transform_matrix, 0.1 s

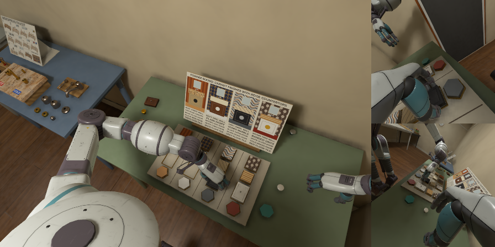R 567 -441 202, -1 -1 -100, 7 100 -1, 70, tips 22 12 153, 34 103 155, 9 103 154. L 458 -25 47, -1 0 -100, 0 100 0, 52, tips 21 -22 153, 34 -94 155, 9 -94 155. Base. Camera 160 -197 1143, 41 35 -84, 49 -86 -13
right matrix: -0.998 0.070 -0.006 0.567 0.070 0.997 -0.009 -0.441 0.005 -0.010 -1.000 0.202; gripper: 0.070; thumb: 0.022 0.012 0.153; index: 0.034 0.103 0.155; middle: 0.009 0.103 0.154
left matrix: -1.000 0.001 -0.006 0.458 0.001 1.000 0.000 -0.025 0.006 0.000 -1.000 0.047; gripper: 0.052; thumb: 0.021 -0.022 0.153; index: 0.034 -0.094 0.155; middle: 0.009 -0.094 0.155
base: 0.000 0.000 0.000

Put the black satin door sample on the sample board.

right gripper: 0.071; index: 0.034 0.104 0.155
left matrix: -1.000 0.001 -0.005 0.458 0.001 1.000 0.000 -0.025 0.005 0.000 -1.000 0.043; gripper: 0.037; thumb: 0.024 -0.053 0.146; index: 0.032 -0.078 0.152; middle: 0.008 -0.080 0.151
